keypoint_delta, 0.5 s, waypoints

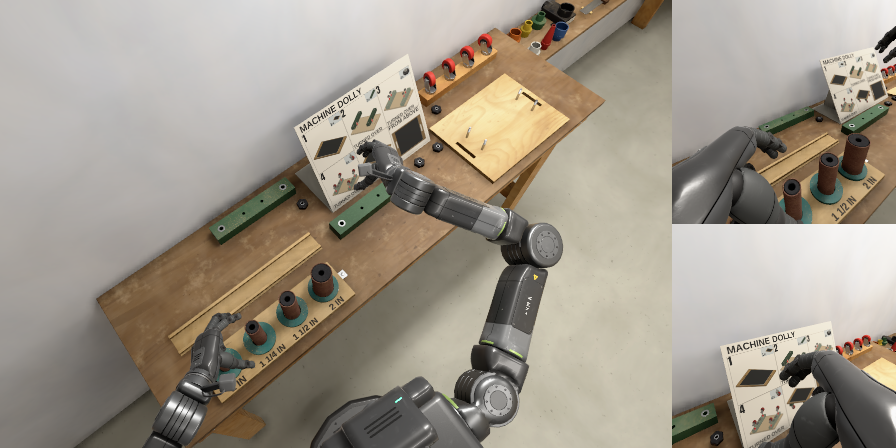R 38 889 613, -52 82 24, 18 -17 97, 74, tips 15 2 124, 24 91 125, 6 91 125, -10 40 66, -22 39 60. L -227 964 224, 46 83 33, 40 14 -91, 90, tips 14 6 124, 23 -99 126, 6 -99 125, -10 -41 64, -22 -40 58. Base. Camera 1200, -2 89 46, 100 3 0

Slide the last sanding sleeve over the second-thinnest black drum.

R501500501498502495500500504t500499500i500500500m500500500r500500500l500500500 L500486490501499500501500500t500500500i500500500m500500500r500500502l501501502 B500500500
